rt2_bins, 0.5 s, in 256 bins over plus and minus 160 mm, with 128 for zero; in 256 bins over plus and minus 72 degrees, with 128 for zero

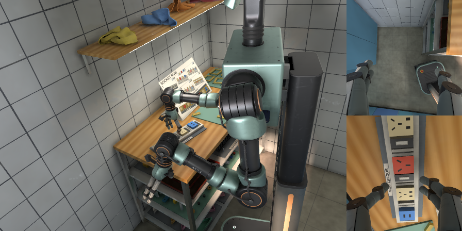R 498 -272 87, 0 0 -100, 82 -57 0, 65, tips 0 -42 146, 12 40 147, -12 40 147. L 384 249 216, 29 0 -96, -35 -93 -11, 126, tips 0 75 145, 12 -74 147, -12 -74 147. Base. Camera 19 855 1011, 32 -77 -56, -95 -29 -15

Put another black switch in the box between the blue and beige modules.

0 129 130 128 128 128 128 124 128 128 128 128 128 128 128 128 128 129 130 127 128 128 128 0 128 128 128 128 128 128 128 128 128 121 119 128
